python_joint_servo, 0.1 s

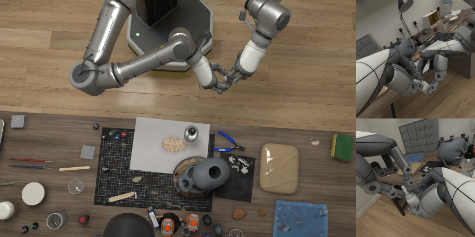R joints 48 75 -29 133 -131 74 -61, 569 -201 114, 43 59 -68, 81 -58 1, 22, tips 15 31 135, 26 68 135, 7 69 135, -11 47 60. L joints 100 36 -78 106 82 -39 43, 574 -186 159, -8 -25 -97, -48 86 -18, 4, tips 17 -40 134, 26 -60 135, 6 -62 135, -11 -47 60. Torso joints 467. Camera 703 -558 1111, -14 12 -98, 66 75 0
right.servo_j([0.837, 1.311, -0.505, 2.330, -2.291, 1.283, -1.058])
right.gripper.move(0.022)
right.move_thumb(0.015, 0.031, 0.135)
right.move_index(0.026, 0.068, 0.135)
right.move_middle(0.007, 0.069, 0.135)
right.move_ring(-0.011, 0.047, 0.060)
left.servo_j([1.751, 0.622, -1.363, 1.851, 1.439, -0.684, 0.754])
left.gripper.move(0.004)
left.move_thumb(0.017, -0.040, 0.134)
left.move_index(0.026, -0.060, 0.135)
left.move_middle(0.006, -0.062, 0.135)
left.move_ring(-0.011, -0.047, 0.060)
torso.move(0.467)

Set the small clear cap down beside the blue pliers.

right.servo_j([0.863, 1.278, -0.517, 2.358, -2.336, 1.383, -0.997])
right.gripper.move(0.007)
right.move_thumb(0.012, 0.044, 0.130)
right.move_index(0.025, 0.062, 0.133)
right.move_middle(0.007, 0.062, 0.132)
right.move_ring(-0.011, 0.046, 0.061)
left.servo_j([1.772, 0.607, -1.390, 1.907, 1.211, -0.814, 1.170])
left.gripper.move(0.000)
left.move_thumb(0.017, -0.051, 0.130)
left.move_index(0.024, -0.054, 0.133)
left.move_middle(0.006, -0.056, 0.132)
left.move_ring(-0.011, -0.046, 0.060)
